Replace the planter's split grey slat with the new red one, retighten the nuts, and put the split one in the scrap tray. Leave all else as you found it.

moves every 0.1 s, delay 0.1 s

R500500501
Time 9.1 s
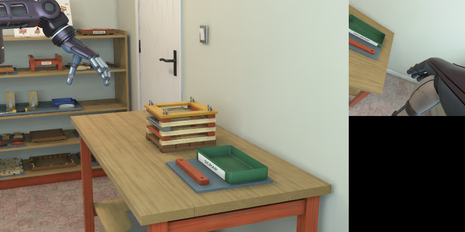C513 R446543554500600500600500495081t513490603i518589604m503590605r489590602l476588586e364501523

Rm500499500
Ri498500500m500484499r500491501l500498501
R499499501i496500500m500463488r500464495l502480506
Ri496500500m501452468r502446473l505455497
Ri497500500m502463463r502455456l506447474
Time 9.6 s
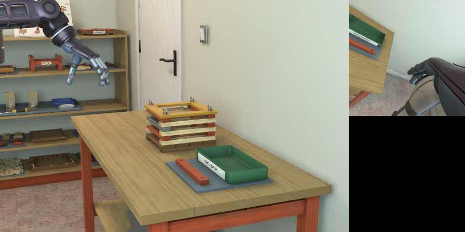C513 R446543554500600500600500495074t513490603i515589604m503564600r489568602l477577590e364501523

Rm502482471l504465460
Rm501495487
Rm500498494l500501485
Rm500500496r500500498l500500496
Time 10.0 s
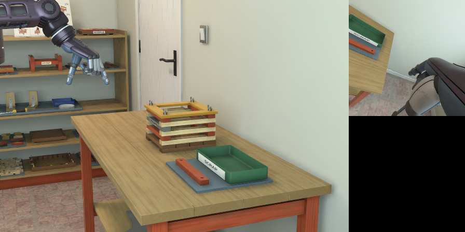C513 R446543554500600500600500495060t513490603i513589604m505537566r491533560l482533553e364501523

Rr500500496l500500498 B501500503
B503501510
Rr500500498 B506502519
Rr500500499 B510503530
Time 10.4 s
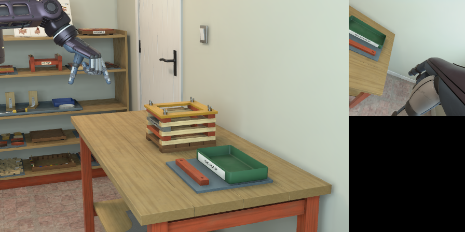C513 R448543556500600500600500497061t513489603i513589604m505537563r491533556l482533550e365501523

B513503540
B515504548
B518505557
B520506564
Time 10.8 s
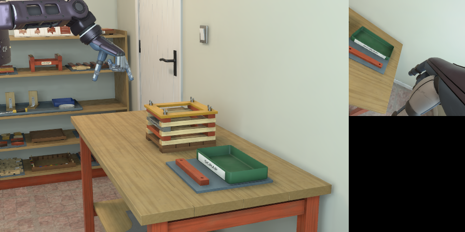C513 R463543573500600500600500509061t513489603i513589604m505537563r491533556l482533550e383501529

B522507570
B523508574
B525508578
B526508582
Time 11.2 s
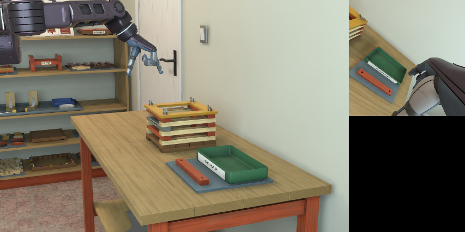C513 R483543605500600500596500530061t513489603i513589604m505537563r491533556l482533550e413501544

R500500502 B526508582
B526509582
B526509582
B525508580
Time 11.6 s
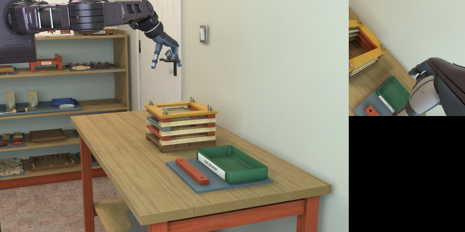C513 R498543647500600500586500552061t513489603i513589604m505537563r491533556l482533550e444501571

B523507575
B522507571
B520506565
B518506559
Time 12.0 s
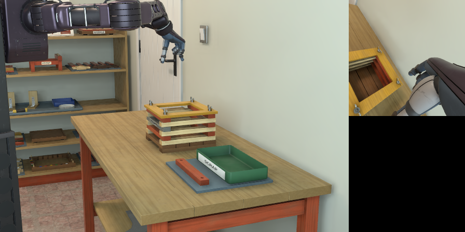C513 R502543687500600500572500569061t513489603i513589604m505537563r491533556l482533550e466501602

B516505550
B514504542
B510502532
B507502523
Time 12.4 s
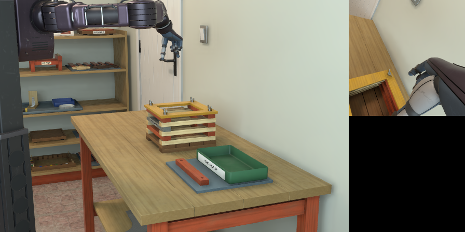C513 R500543713500600500562500579061t513489603i513589604m505537563r491533556l482533550e477501625

B504501513
hold
hold
hold
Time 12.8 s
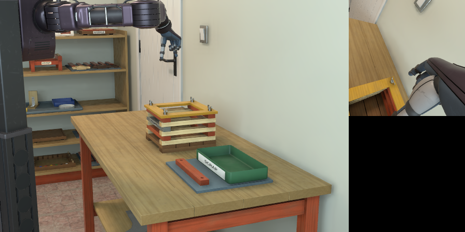C513 R499543719500600500559500581061t513489603i513589604m505537563r491533556l482533550e480501632

R499501500
R499507501e500508499
R499516501e500516499
R499524500e500522499
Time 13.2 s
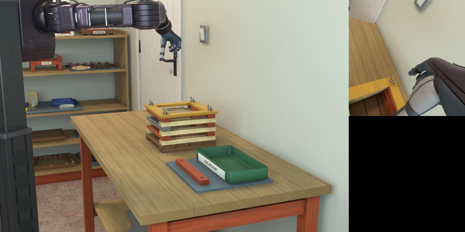C513 R499545719500600500559500581061t513489603i513589604m505537563r491533556l482533550e480502632

R499525500e499522499
R499523500e500522499
R498521501e500521499
R498519501e499519500
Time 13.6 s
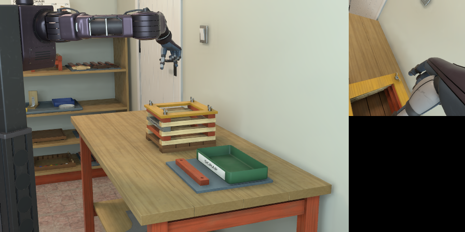C513 R499554719500600500559500581061t513489603i513589604m505537563r491533556l482533550e480510632

R499518501e500520499
R499514500e500521499
R499508500
hold
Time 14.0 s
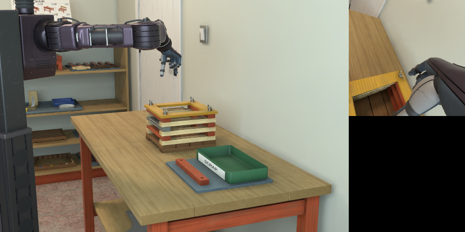C513 R499561719500600500559500581061t513489603i513589604m505537563r491533556l482533550e480518632

hold
hold
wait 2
R498500501
R495500503502501503500
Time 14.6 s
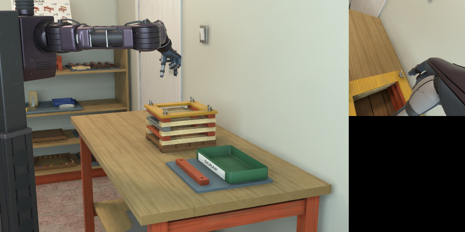C513 R499561719500600500559500581061t513489603i513589604m505537563r491533556l482533550e480519632

R488500506504503508500
R481500510508505515500
R473500515511508522500
R467498518513511529500
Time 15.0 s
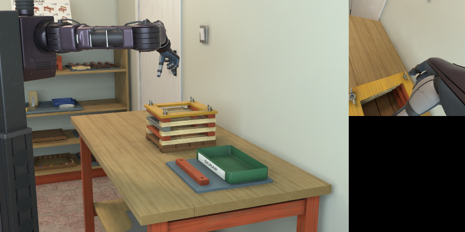C513 R495561721491599505562502579061t513489603i513589604m505537563r491533556l482533550e480519632

R461494521514514535500
R457489524514518542500
R457483525514521549500
R458477526513525556500
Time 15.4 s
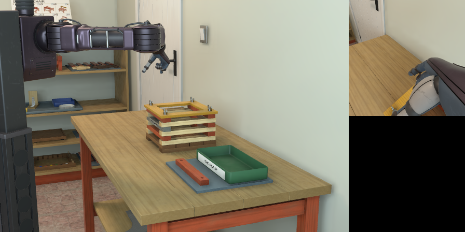C513 R480559729453584528571517568061t513489603i513589604m505537563r491533556l482533550e480520633

R465471526511528562500
R473466525508531568500
R485464525504534575500
R498466523501536579500
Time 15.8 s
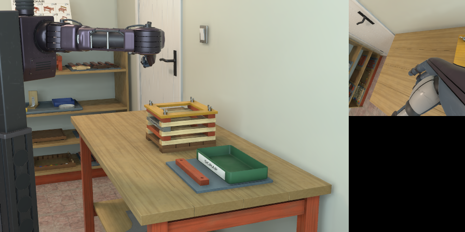C513 R465546741425523562560563549061t513489603i513589604m505537563r491533556l482533550e481523634

R510471521498537583500
R521479518496537585500
R530489514495537588500
R535500510494537587500
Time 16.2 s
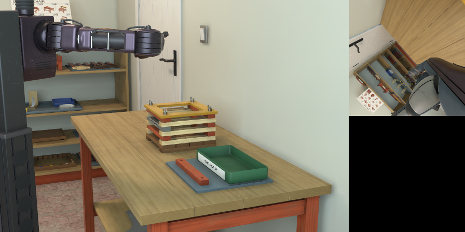C513 R470533750475462589488593536061t513489603i513589604m505537563r491533556l482533550e481523636

R536511504494538587500e501472508
R535522498493540587500e501493505
R532536492492542588500e501505502
R525544486492543587500e501504503
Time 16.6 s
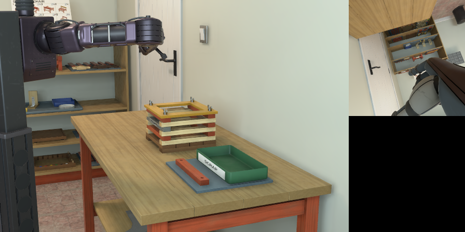C513 R485536752553484583428544554061t513489603i513589604m505537563r491533556l482533550e482516639

R515548482493543580500e501500504
R504544480494541568500e501498504
R497541478494540560500e500497506
R492538477493539553500e501497503
